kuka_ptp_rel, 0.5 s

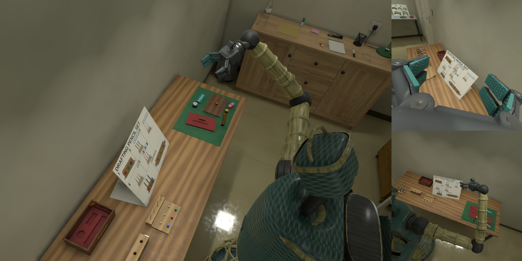R joints 155 94 67 110 132 73 -17, 554 -477 566, 53 71 -46, 75 -64 -13, 112. Torso joints 607. Base. Camera 351 551 1315, 14 -65 -74, -93 -34 13

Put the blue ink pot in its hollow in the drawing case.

PTP_REL {A1 0.05, A2 -0.28, A3 0.06, A4 0.32, A5 -0.12, A6 -0.23, A7 0.43}
